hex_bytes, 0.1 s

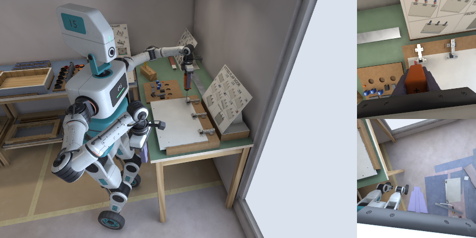R -140 749 631, 0 100 0, -19 0 -98, 0. L 70 845 1402, 0 100 0, 22 0 -98, 42. Base. Camera 1028, 1 64 77, 100 -1 0

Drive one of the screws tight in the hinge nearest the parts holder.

800800800800800800FFF7FD808811800800800FD2800800800
